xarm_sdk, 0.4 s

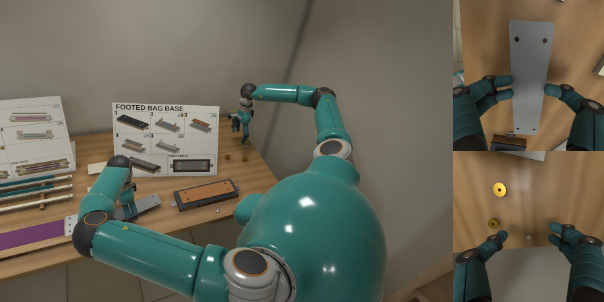R 482 -453 888, 0 -1 -100, 85 -52 1, 68, tips 0 -43 146, 12 42 146, -12 41 147. L 552 143 822, 1 0 -100, 95 -30 1, 44, tips 0 31 130, 12 -30 131, -12 -30 131. Base. Camera -6 478 1700, 38 -65 -66, -79 -60 14
right.set_servo_cartesian([481.7, -453.5, 888.3, 179.6, 0.4, 58.4])
right.set_gripper_position(458)
right.move_thumb(0.0, -43.5, 145.8)
right.move_index(11.5, 41.7, 146.5)
right.move_middle(-11.5, 41.4, 146.6)
left.set_servo_cartesian([551.8, 143.2, 821.6, 179.7, 0.1, 72.7])
left.set_gripper_position(299)
left.move_thumb(0.0, 31.5, 129.8)
left.move_index(11.5, -30.1, 131.1)
left.move_middle(-11.5, -30.0, 131.0)
base.move(0.0, 0.0, 0.0)

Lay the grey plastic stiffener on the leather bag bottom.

right.set_servo_cartesian([481.6, -453.5, 888.2, 179.6, 0.4, 58.4])
right.set_gripper_position(463)
right.move_thumb(0.0, -43.9, 145.8)
right.move_index(11.5, 42.1, 146.5)
right.move_middle(-11.5, 41.8, 146.6)
left.set_servo_cartesian([534.2, 116.4, 869.6, 180.1, 0.3, 71.5])
left.set_gripper_position(199)
left.move_thumb(0.0, 24.3, 127.2)
left.move_index(11.5, -24.4, 129.4)
left.move_middle(-11.5, -24.3, 129.3)
base.move(0.1, 0.0, 0.0)
